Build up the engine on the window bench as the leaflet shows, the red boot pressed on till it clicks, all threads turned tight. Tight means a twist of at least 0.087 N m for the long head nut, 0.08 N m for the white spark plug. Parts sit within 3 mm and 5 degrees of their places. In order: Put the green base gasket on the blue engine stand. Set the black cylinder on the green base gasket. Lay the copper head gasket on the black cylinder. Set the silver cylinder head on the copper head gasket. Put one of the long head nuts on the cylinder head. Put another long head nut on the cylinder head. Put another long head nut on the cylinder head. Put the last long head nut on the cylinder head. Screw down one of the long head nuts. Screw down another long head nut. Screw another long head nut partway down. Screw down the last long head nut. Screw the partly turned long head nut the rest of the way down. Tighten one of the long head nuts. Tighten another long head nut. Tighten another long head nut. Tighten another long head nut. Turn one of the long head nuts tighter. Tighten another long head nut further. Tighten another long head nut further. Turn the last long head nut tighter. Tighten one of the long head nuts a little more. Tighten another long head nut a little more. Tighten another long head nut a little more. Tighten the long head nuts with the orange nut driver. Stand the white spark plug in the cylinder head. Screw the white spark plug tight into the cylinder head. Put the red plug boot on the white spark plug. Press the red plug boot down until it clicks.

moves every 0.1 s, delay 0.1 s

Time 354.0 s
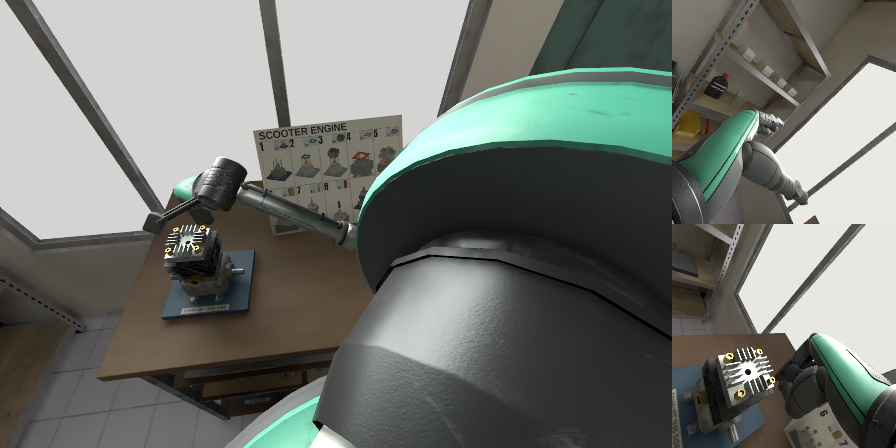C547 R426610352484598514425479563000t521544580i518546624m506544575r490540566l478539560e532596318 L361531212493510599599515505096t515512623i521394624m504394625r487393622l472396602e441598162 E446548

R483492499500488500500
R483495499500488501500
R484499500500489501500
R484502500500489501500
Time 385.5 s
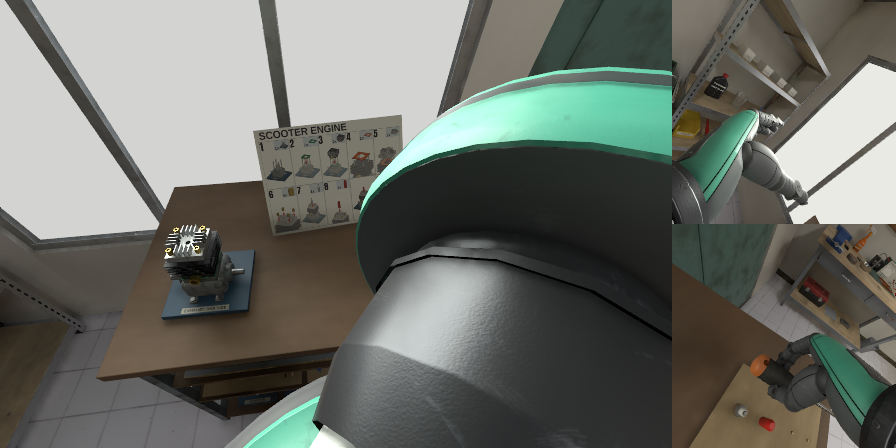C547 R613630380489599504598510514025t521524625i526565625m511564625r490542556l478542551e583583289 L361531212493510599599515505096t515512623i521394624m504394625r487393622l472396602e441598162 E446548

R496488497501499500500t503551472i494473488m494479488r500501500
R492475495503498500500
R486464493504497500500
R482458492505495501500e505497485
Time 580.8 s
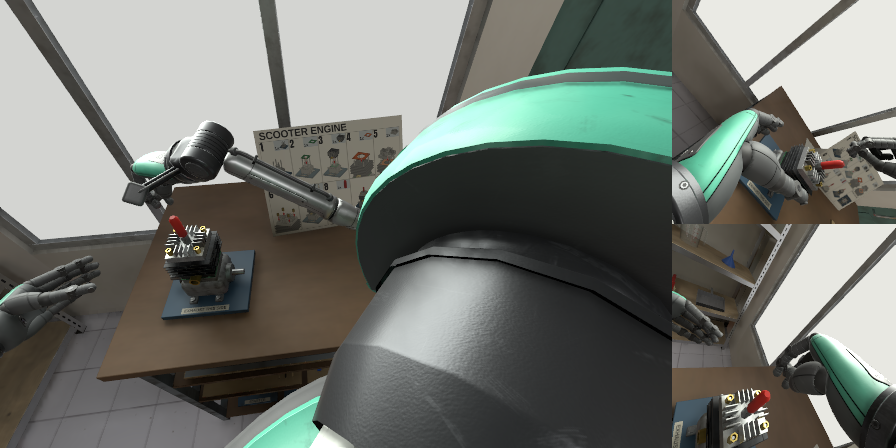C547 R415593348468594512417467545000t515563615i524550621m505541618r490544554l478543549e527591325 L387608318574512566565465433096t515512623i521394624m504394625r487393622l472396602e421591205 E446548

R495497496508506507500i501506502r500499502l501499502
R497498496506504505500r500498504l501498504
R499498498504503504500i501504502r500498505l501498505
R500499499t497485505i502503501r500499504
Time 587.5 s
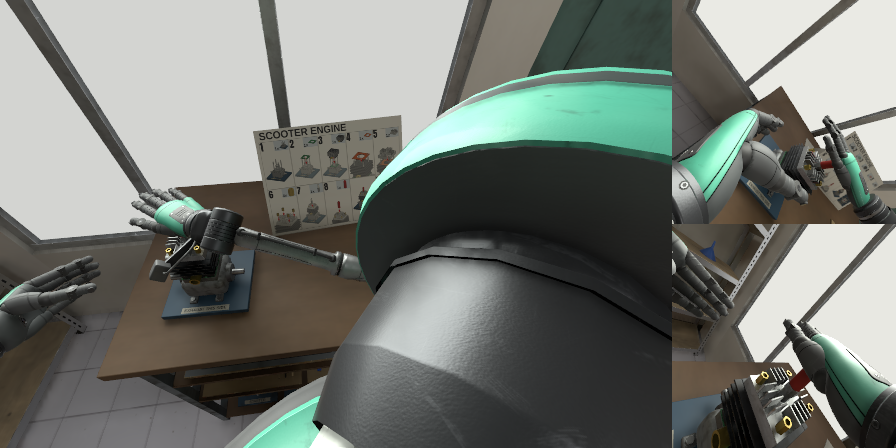C547 R412618347461588526426453548029t555604574i527643596m504653602r483645597l460622586e532600311 L386608318574512566565465433096t515512623i521394624m504394625r487393622l472396602e421591206 E446548

R500516501
R501517502
R501517502
R500518501
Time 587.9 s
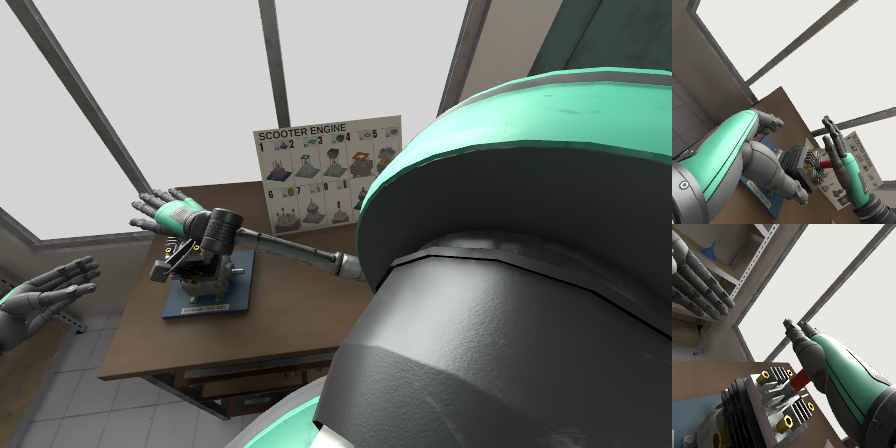C547 R412618348461588526426453548029t555604574i527643596m504653602r483645597l460622586e532600311 L386607318574512566565465433096t515512623i521394624m504394625r487393622l472396602e421591206 E446548

R499501502
R500501502
hold
R500502500
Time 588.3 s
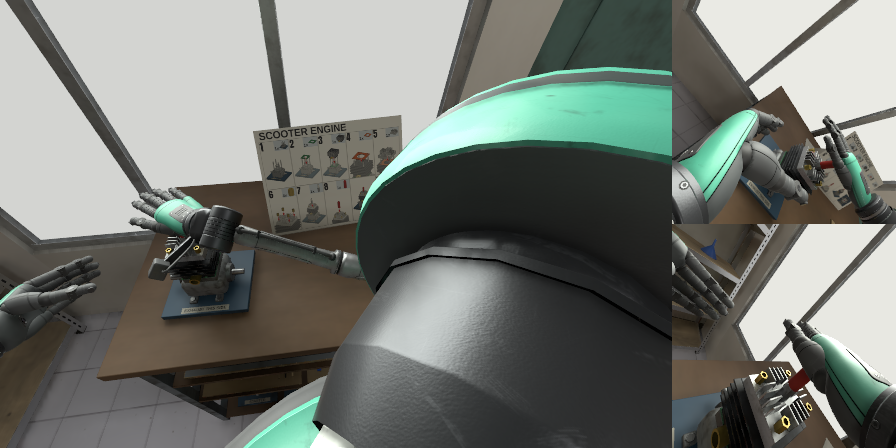C547 R412618347462589525425454548029t555604574i527643596m504653602r483645597l460623586e532600311 L387608318574512566565465433096t515512623i521394624m504394625r487393622l472396602e422591205 E446548

hold
hold
R500489500 L498498496
R502475501 L496496491
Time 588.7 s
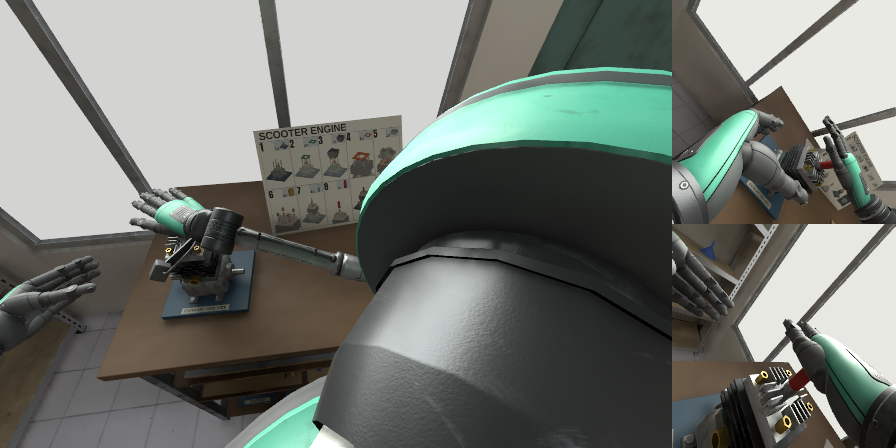C547 R412618347461588526426453548029t555604574i527643596m504653602r483645597l460623586e532600311 L386608318574512566565465433096t515512623i521394624m504394625r487393622l472396602e421591205 E446548

R510463504500502501500 L494492484
R520460506500504501500 L492487477
R534468510500506500500 L489484470
R546480515500509500500 L488482466
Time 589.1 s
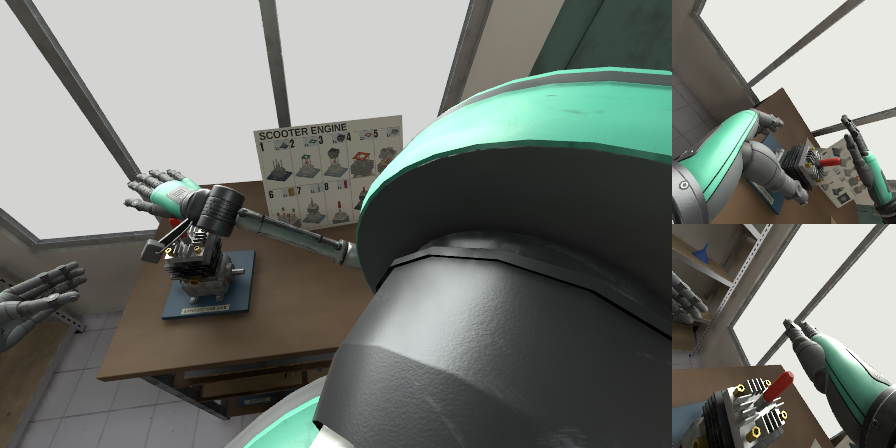C547 R417604349461588527428453550029t555604574i527643596m504653601r483645597l460623586e534599313 L384604311574512566565465433096t515512623i521394624m504394625r487393622l472396602e421592199 E446548

R551487518500510500500 L486481464
R551488519501511500500e538491497 L486481463
R551487519500511499500e537490496 L486481463
R550487518500510499500e534490493 L486482465
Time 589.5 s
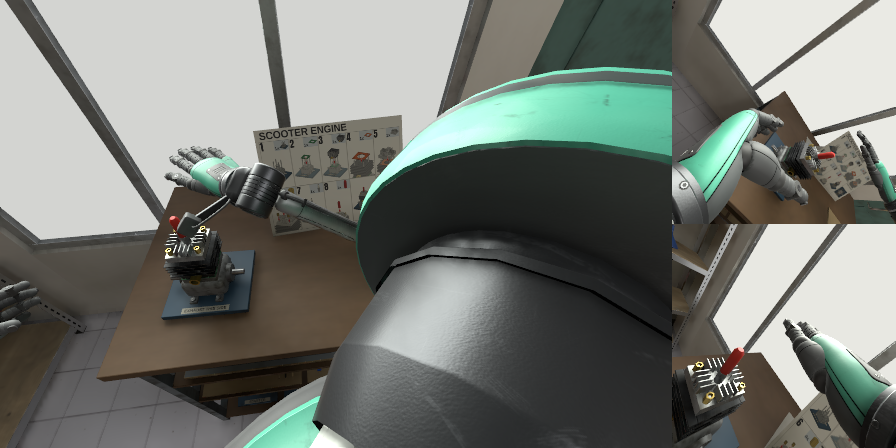C547 R437597356465588532436453560029t555604574i527643596m504653602r483645597l460623586e549596313 L378596296574512566566465433096t515512623i521394624m504394625r487393622l472396602e419591188 E446548

R546489516500509499500e530492491 L488484469
R540491514500509499500e525493490 L490487474
R529494511500507500500 L493490481
R519496508500504500500 L495492488
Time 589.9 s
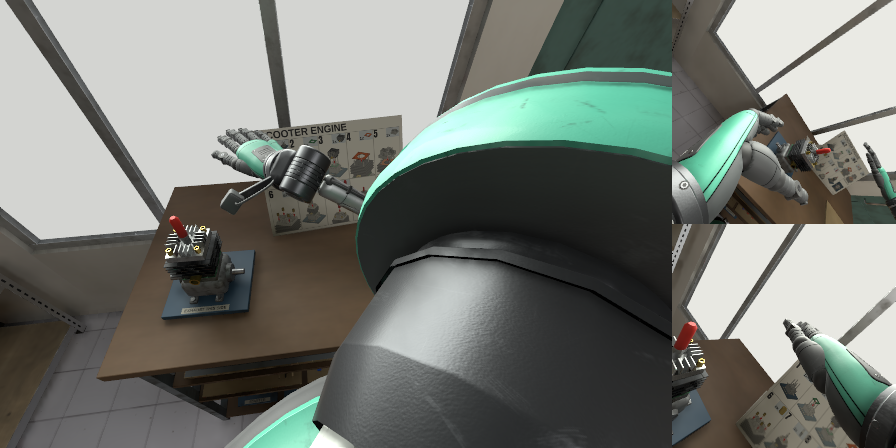C547 R457592363470588536444453568029t555604574i527643596m504653602r483645597l460623586e562592309 L373590282574512566565465433096t515512623i521394624m504394625r487393622l472396602e417589179 E446548

R509499504500502499500 L498498495
hold
R500500501 L499500500
hold
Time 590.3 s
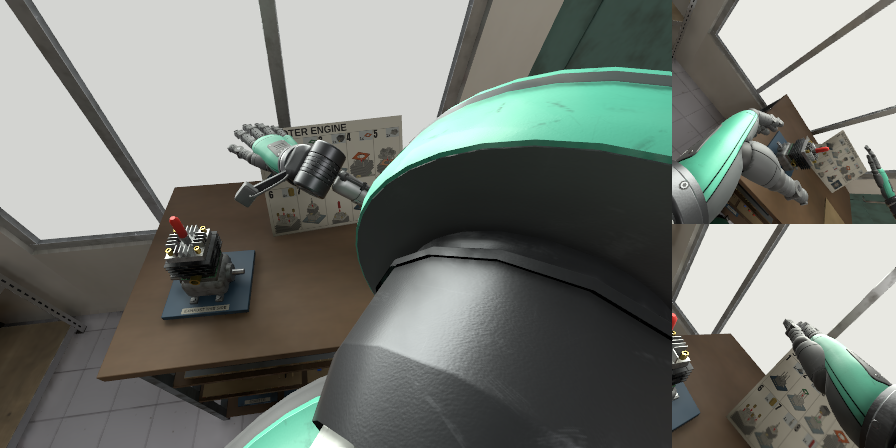C547 R462591365472588537447453570029t555604574i527643596m504653602r483645597l460623586e565591307 L372588279574512566565465433096t515512623i521394624m504394625r487393622l472396602e417588177 E446548

hold
hold
hold
hold
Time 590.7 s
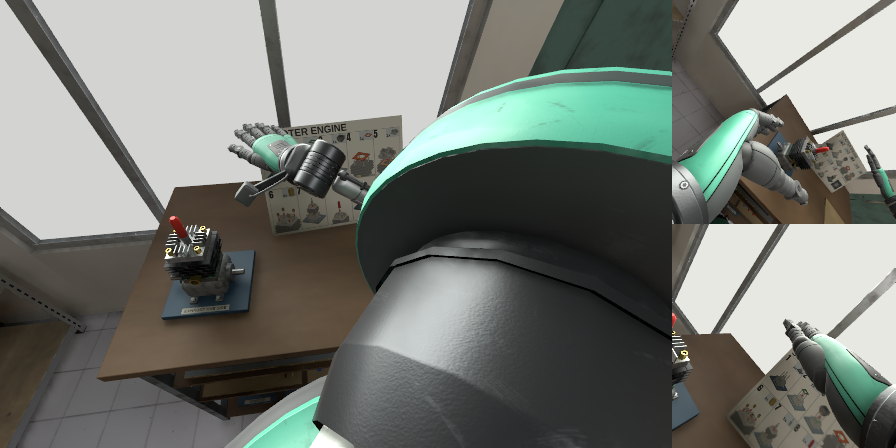C547 R462591366472588538447453570029t555604574i527643596m504653602r483645597l460623586e565591308 L372588279574512566565465433096t515512623i521394624m504394625r487393622l472396602e417588177 E446548

hold
hold
hold
hold
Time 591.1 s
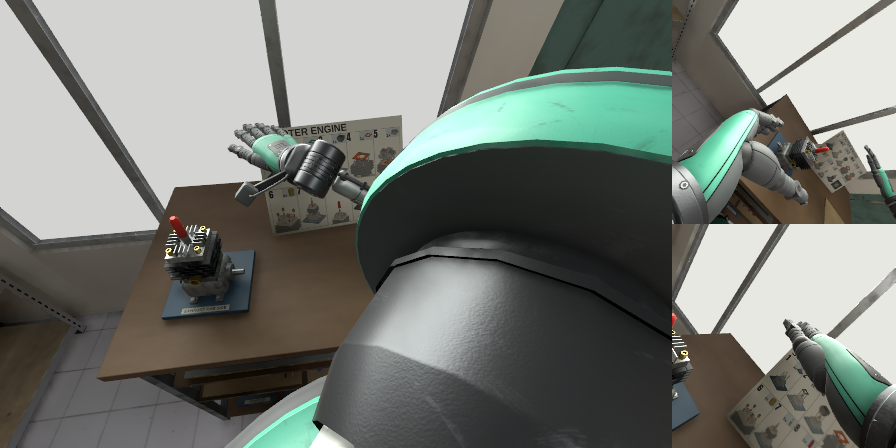C547 R462591366472588538447453570029t555604574i527643596m504653602r483645597l460623586e565591307 L372588279574512566565465433096t515512623i521394624m504394625r487393622l472396602e417588177 E446548

done
